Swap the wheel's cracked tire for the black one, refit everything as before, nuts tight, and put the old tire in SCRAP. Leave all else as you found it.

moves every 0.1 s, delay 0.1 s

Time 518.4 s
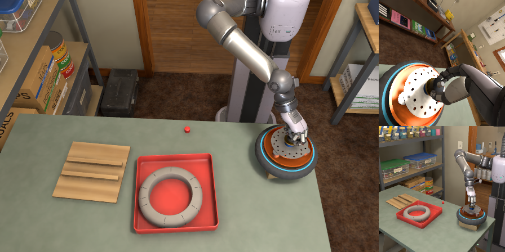C554 R580704387500600500561500420028t513521604i520561605m505561605r491534553e515640456

Rt500512497r500500498
R501499502500506501500
R502499502500522501500r500500498
R502499502500538500500
R502499501500554500500r500501498e536468500
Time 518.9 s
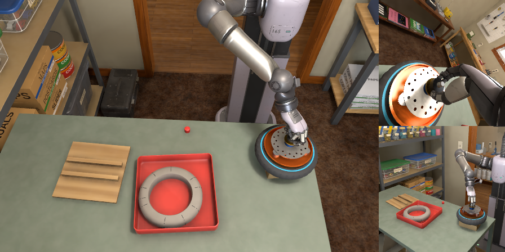C554 R580704387500600500555500417027t512521604i520561605m505561605r491534550e516638456

R501499501499563500500t502513497i499492499m500493498r500501498
R501499500499570500500t503515496i499491498m500492497
R501499500498574500500t503517495i499490498m500491497r500501499
R501499500498576501500t503517495
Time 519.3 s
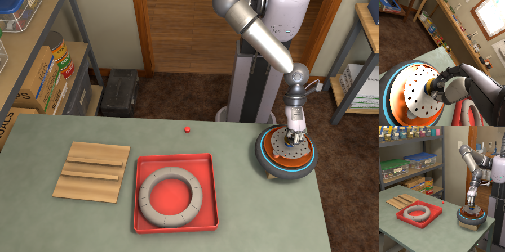C554 R581704388500600501497501400027t511521604i520561605m505561605r491535548e529629456

R501499500499577501500t502513497i499493499m500494499r500501499
R500499500499577501500t503513497m500495499
R500499500499576500500t503513497i499495499
R501499501500559500500t501506499i500498499m500498499
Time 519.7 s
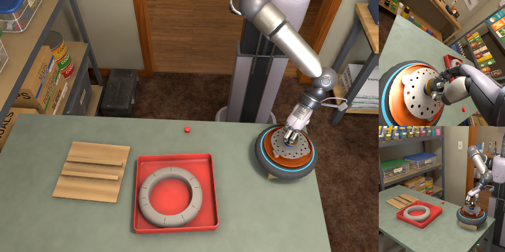C554 R581704387500600500424500435027t511520604i520559605m505559605r491536547e548631451

R501499501500537500500t500501500i500501500m500501500r500500501
R500499501500500500500t500499500i500502500m500502500
R499499501500466500500t501497500i500503500m500503500
R499499502500442500500t501496500i500505500m500504500
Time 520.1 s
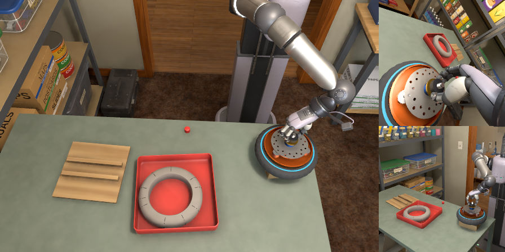C554 R581704387500600500402500478030t510518604i521561605m505561605r491536547e558638449

R499499503500430500500i500504500m500503500
R500499503500425500500m500501500
R501499503500423500500
R502499503500423500500
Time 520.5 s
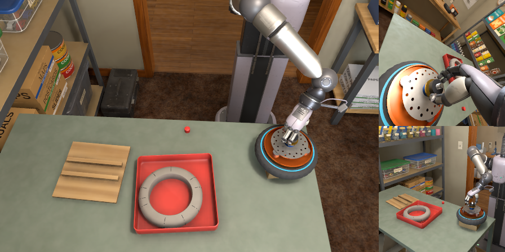C554 R580704387500600500437500422038t511514604i521565605m505564605r491536548e543630452

R502499503500424500500t501503500i499497500m500498500r500498508
R501499502500429500500t501506500i499495500m500495500
R500499501499435499500
R500499499499446499500t501505500i500499500m501500500
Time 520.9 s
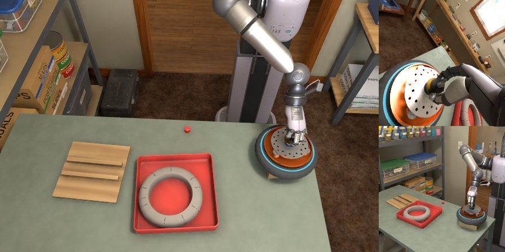C554 R581704388499600501515501401034t512517604i520564605m505563605r491534554e524631456

R501498500499463499500t501503499i500498499m501499499e474531499
R501498501499487500500t501509498i500495499m500495498r500500498
R501499501499514500500t501515496i499492499m500491498
R501499501500537500500t500511497i499494499m500493498r500500497
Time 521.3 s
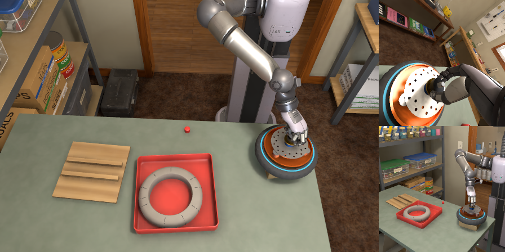C554 R580704387500600500558500418029t513520604i520562605m505562605r491534555e515640456

R502499501500554500500t500512497i499493499m500492498
R501499501500564500500r500500498
R501499500499571501500t501514497i499493499m499491498r500500498
R500499500498575501500t502516496i499492499r500500498
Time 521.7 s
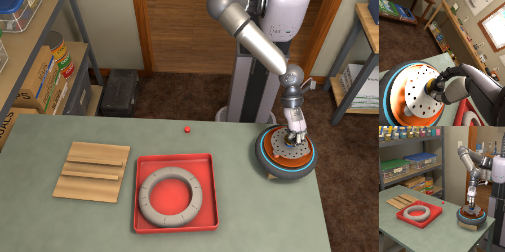C554 R581704388500600502514502401027t512521604i520561605m506561605r491534552e524631456

R500499500498576501500t502515496i499493499r500500498
R500499500498577501500t501513497i499495499m500493498r500501498
R500499500499577501500m500494498r500501498
R500499501500574500500t501512497i500496499m500495498
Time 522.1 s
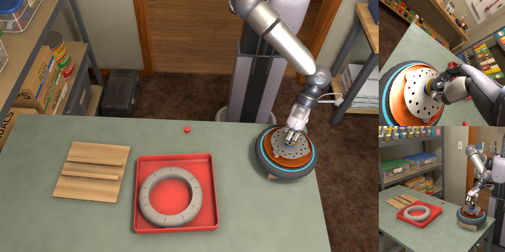C554 R581704387500600500438500422027t513520604i520560605m505560605r491534550e543630452

R500499502500557500500t501505499i500499500m500498500r500499500
R500499502t501500500i500501500m500501500r500499501
R500499502500496500500t501499500i500503500m500502500
R500499502500463500500t501498500i500504500m500503500
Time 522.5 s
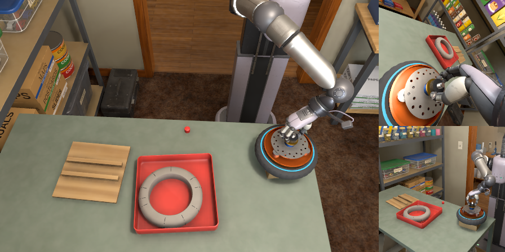C554 R581704387500600500403500477029t512518605i520560605m505560605r491534549e557638449

R499499501500440500500t501497500i500505500m500504500
R499499502500429500500t500496500i500503500r500500503
R500499503500425500500t500496500r500500504
R501499503500424500500t500498500m500501500r500500504
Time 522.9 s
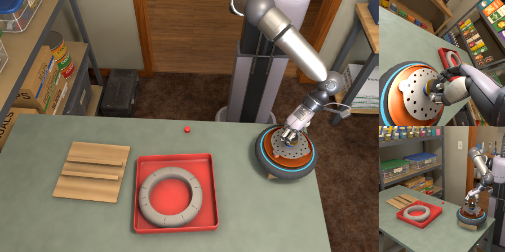C554 R580704387500600500424500434037t513515605i520565605m505564605r491534550e547632451

R502499503500423500500r500500503
R502499503500424500500t500505500i500497500m500497500r500500503
R501499502499429500500t500506500i500495500m500495500
R500499501499435499500m500495500r500500501
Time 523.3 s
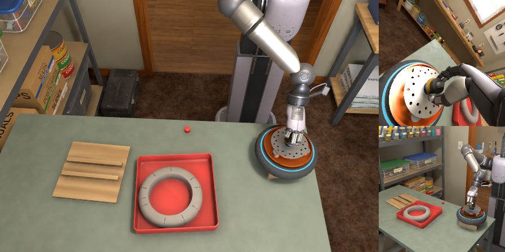C554 R581704388499600501498501400038t513514605i520565605m505565605r491534555e528630456

R500498499499448499500t500505500i500501500m501500500e464536500
R500498500499465499500t500502500i500499500m500498500
R501498501499490499500t500507498i499495499m500496498r500500498
R501499501499517500500t501513496i499492498m500492497
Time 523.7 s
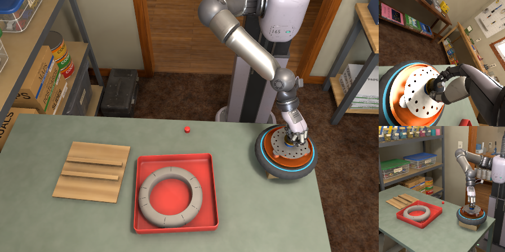C554 R580704387500600501556501417031t513519605i520563605m505562606r491534556e515639456

R502499501500539500500t500511497i499493499m500493498r500500497
R502499501500555501500t501512497i499492499m500493498
R501499501499565500500r500500498
R501499500499571501500t503514496i499491498m500492498r500500498
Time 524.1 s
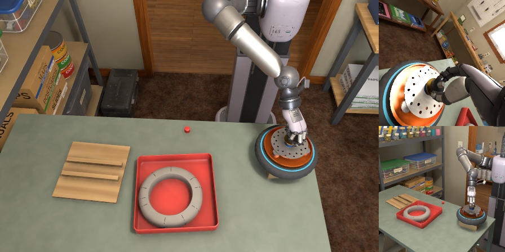C554 R581704388500600501530501405027t512521604i520562605m505561605r491534553e521634456

R500499500498575501500t503516495i499490498m500491497r500500498
R501499500498577501500t503518495r500500498
R501499500498577501500m499492498r500500498
R501499500499577501500r500501498
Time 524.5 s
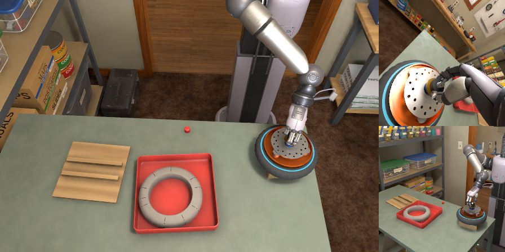C554 R581704387500600501454501411027t512520604i520560605m506559604r491534550e539629453

R500499501499573500500t502515497i499494499m500495499r500500499
R500499501500555500500t501505499i500498500m501498499
R500499501500530500500t501500500i500501500m501501500r500499501
R500499501500493500500t501498500i500503500m500502500r500500501
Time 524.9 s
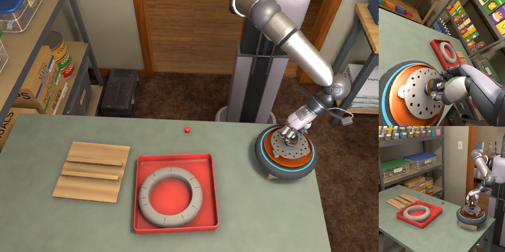C554 R581704387500600500405500469027t511519604i520560605m505559605r491534549e555637449

R500499501500461500500t501497500i500504500m500503500
R500499502500438500500t501497500i500504500m500504500
R500499503500428500500i500502500
R500499503500425500500
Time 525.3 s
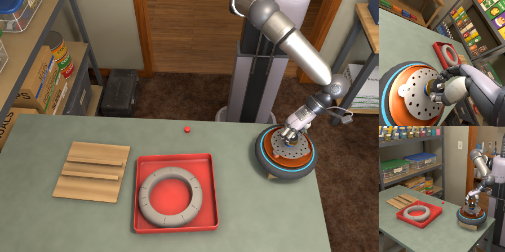C554 R581704387500600500414500449035t512516604i520564605m506563605r491534550e551634450

R501499503500424500500
R501499503500424500500t500498500r500500503
R501499502500424500500t500505500i500496500m500496500r500500506
R501498502500429500500i500495500m500495500
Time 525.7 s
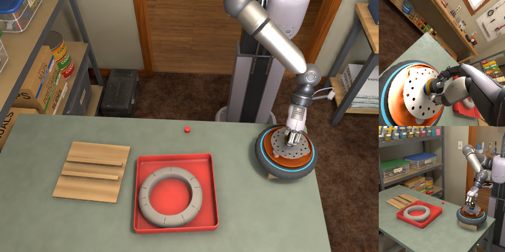C554 R580704387500600501479501402037t512515604i520565605m506564605r491534550e532629455

R500498500499436499500i500495500m500495500e454534503
R500498500498450499500t501500500i499499500m500499500e464538500
R501499501499467499500t501504499i499497499m500497499r500500499
Rt501512497i499493499m500494498r500500497
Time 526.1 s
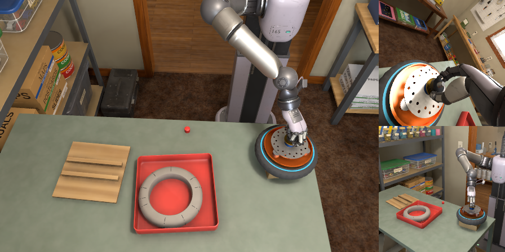C554 R580704387500600501549501413030t513519604i520562606m506561605r491534556e517638456

R501499501500492500500t501519495i499490498m499491497
Rt501517495i499490498r500500498
Rt501515496r500500498
Rt500511497i499492498m501493498r500500498
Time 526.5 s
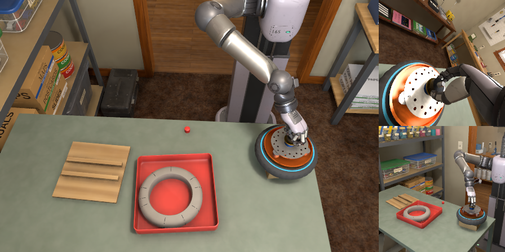C554 R580704387500600500562500421027t513521604i520561605m505560605r491534553e514642456

Rr500500498
Rt500512497r500500498
R501498502500510500500i499492499m500494498r500500498e502494501
R501499502500525500500
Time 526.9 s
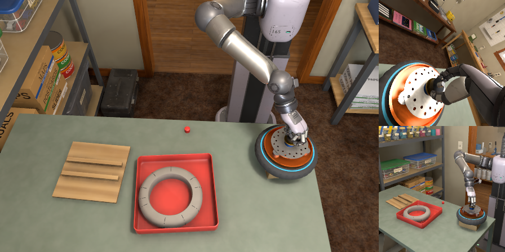C554 R580704387500600500562500422027t513521604i520561605m505560605r491534550e514642456

R501499502500541500500r500501498
R501499502499551500500t502513497m500493498
R501499501499556500500t502514497i499491498m500492498e536476495
R501499501499558500500t503516496i499490498r500501499
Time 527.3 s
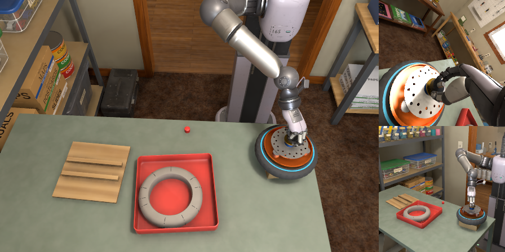C554 R581704387500600501532501405027t512521604i520561605m505560605r491535548e519636456

R501499501499559501500t503518495i499489498m499490497
R501499501499560501500t503517495i499490498m499491497r500501499
R501499501499550501500t501508498i499495499m500496499
R501499501499534500500t499500500i500501500m501501500r500499501
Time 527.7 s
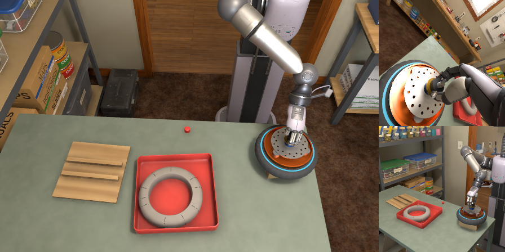C554 R581704388500600501470501405026t512521604i521561605m505559605r491536547e532631453

R500499501499504500500t500499500i500502500m501502500r500499501
R500499501500471500500t501498500i500504500m500503500
R500499501500445500500t502497500i500505500m500504500
R500499502500431500500t502499500i499500500m499501500r500499502
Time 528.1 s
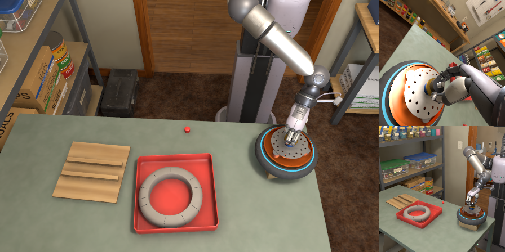C554 R581704387500600500454500411031t511519604i521563605m506562605r491535548e536631452

R500499502500429500500i499494500m499495500r500499508
R500499501499434500500i500494500m500495500
R501498500499442499500i500499500m500498500
R502498501498459499500t501505499i500497499m500499499r500500501
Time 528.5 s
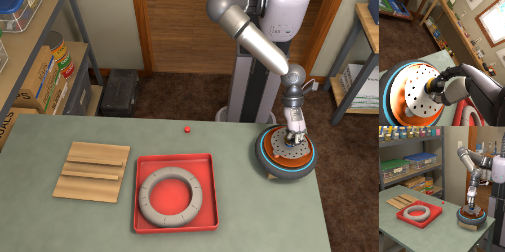C554 R580705388499600501525502403032t512517604i520563606m505561606r491534554e520635456

R502498502499479499500t501512498i499494498m500495498r500500498
R502498502499507500500t502518496i499490498m500492497e502496501
R502498502500527500500t501514497r500500498
R502498501499527500500t501515496i499490498m500492497r500500498
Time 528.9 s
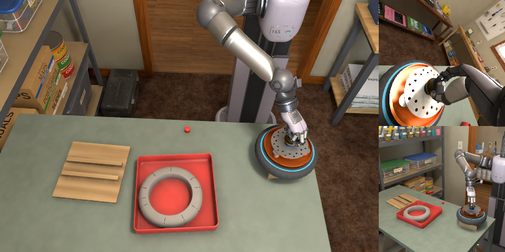C554 R580705387500600500554500416027t513521604i520562605m505560605r491534554e515640456

R501498501499518500500t503516495i499489498m500490497r500500498
Rt505517495r500500498
Rr500500498
Rr500500498
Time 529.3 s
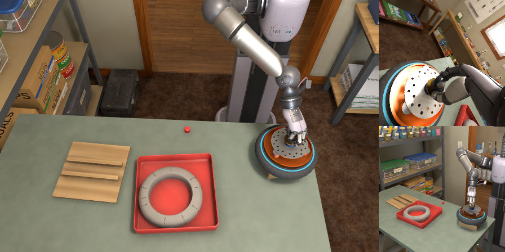C554 R581705387500600500533500406026t510521604i521560605m506560605r491534551e519636456

hold
R501498501500504500500t506522493i497488497m499488496r500501498
R501499501500514500500t507529488i497484495m499484494
R501499501500526500500t507530488r500501498
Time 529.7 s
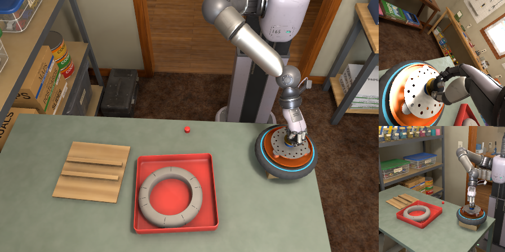C554 R580704387500600500531500405026t511521604i521560605m506560605r491534549e519635456

R502498501500535500500t507531487i498482495m499484494
R502498501499537500500i498483495r500501499
R501498501499528500500t507528489i498484496m499485495
Rt507524492i498487497m500488496
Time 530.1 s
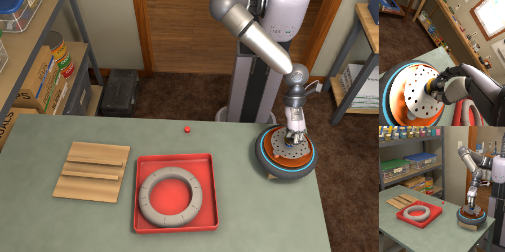C554 R581705388500600500501500400025t511522604i521560605m505559605r491536547e525632455

Rt508520494i498489498m500490497
Rt509517496i498491498m499491498
Rt509513497i498493498m499493498
R501499501t508511498i498494499m499494499
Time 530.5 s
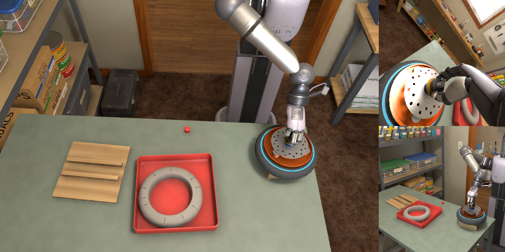C554 R581704387500600500488500401026t510521604i521560606m505560606r491536547e528631455

R501499501500504500500t506507499i498496499m500496499
R501499501500515500500t506509498m500495498
R502499501500527500500t506512497i498494498m500494498
R503499501500535500500t507515496i498492498m500494498
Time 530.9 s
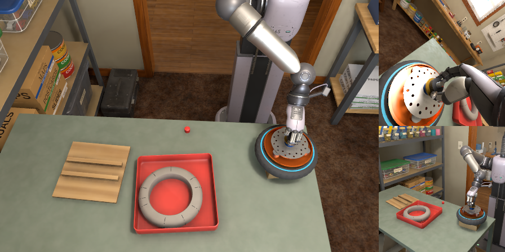C554 R580704387500600500480500402027t511520604i520560606m505559605r491536547e529631454

R503499501500537500500t508520494i498489497m500492497
R503499501500527500500t510525492i498486497m500490497
R504499500500516501500
hold
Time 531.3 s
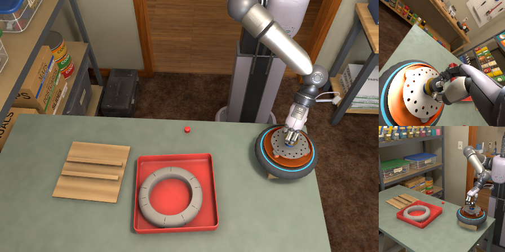C554 R580704388500600500448500415025t509521604i520559605m506558605r491536547e537631453

R503499501500503500500t512522493i498488497m499491497
Rt512518495i498491498m499493498
Rt511513496i498493498m499495498
Rt507508499i499495499m500497499
Rt502502500i500498500m500499500
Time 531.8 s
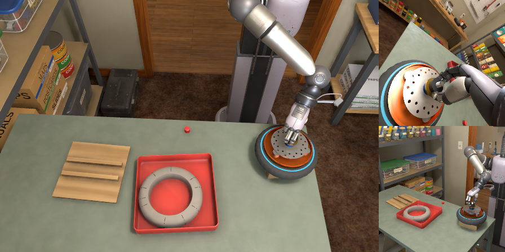C554 R580704388500600500445500417025t509521604i520560605m505558605r491536547e539631452

R502499500t499499500i500501500m501500500
Rt499498500i500502500m500502500
R502499501t500497500i500503500m500503500
Rt501495500i500504500m500504500
Rt502494500m500505500r500499504
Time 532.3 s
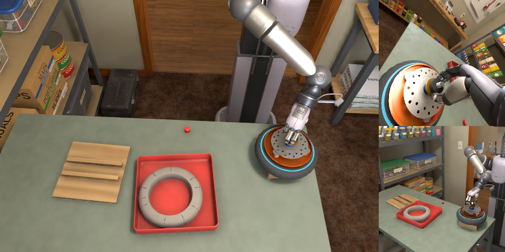C554 R581704387500600500445500417031t508518604i520562606m505561606r491536547e539631452

Rt503496500m500503500
Rt503498500r500499504
Rr500499504
Rr500499504
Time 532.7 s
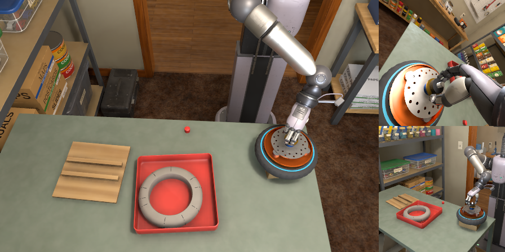C554 R581704388500600500445500417039t511513604i520565606m505565606r491535551e539631452

R500498501t501500500
R500493501
R500479501r500500501
R501466501i500499500m500499500
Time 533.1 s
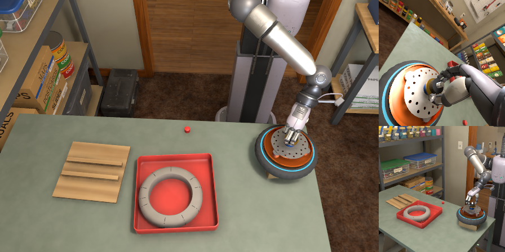C554 R581704388500600500445500417039t512513604i520565606m505565606r491534555e539631452

R501457501t501511499i499494499m500494499r500500499
R501457501t500503500i500497500m500497500r500500501
R501465501t501514498i499492499m500493498r500500499
R500476501t500498500i500501500m500501500r500500501
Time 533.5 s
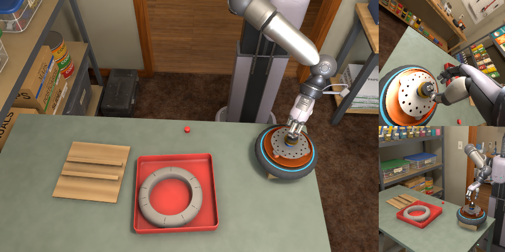C554 R581692388500600500445500417030t513519604i520562605m505562605r491534555e538627455

R501486501
hold
Ri500501500
hold
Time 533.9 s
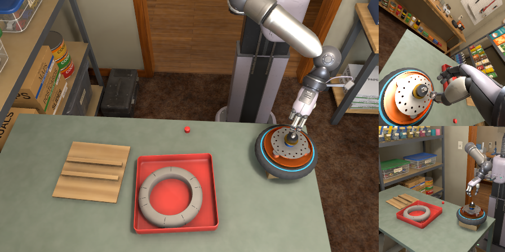C554 R581686388500600500445500417031t513518604i520562605m505562605r491534556e538625456

hold
hold
hold
R500500500
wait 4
R501500500
R502499498498499498500
R505499493496497496500
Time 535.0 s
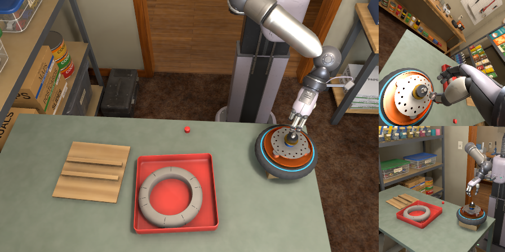C554 R581687387500600500445500417032t513517604i520562605m505562605r491534556e538625456

R508498487494494493500
R512497480491491490500e489509496
R515494474488489486500e485512495
R518491469485486483500e481515495
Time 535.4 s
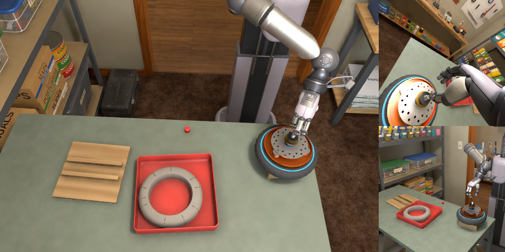C554 R584686383508599494450498413032t513517604i520562605m505562605r491534556e536626456

R520486467482484480500e479517495
R520481465479481478500e476519496
R519476467477479476500e473522497
R516471470474476476500e471524498
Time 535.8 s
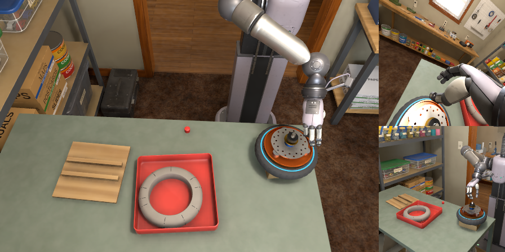C554 R590682371531592479465490407032t513517604i520562605m505562605r491534556e530631454

R510467474472474477500e468527500
R499465480470472480500
R481468487467471486500
R460479495466472496500
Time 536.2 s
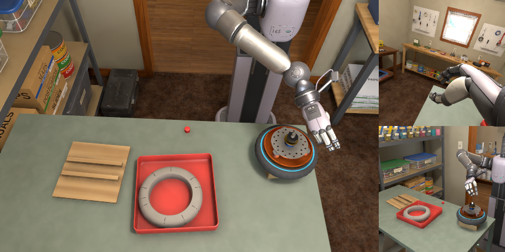C554 R594671362560573467487468406032t513517604i520562605m505562605r491534556e521639454

R441494504466474506500
R429512513469476515500e451529527
R423530523473476522500e452530532
R421546533479477528500e455528536
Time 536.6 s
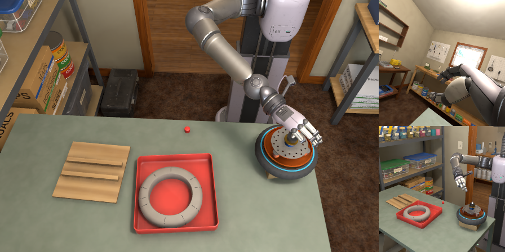C554 R576669362567563460514437424032t513517604i520562605m505562605r491534556e506648459

R420560542485477532500e459526538
R419569550491477534500e463523541
R419575556497478534500e468521540
R418577561502479534500e472517542
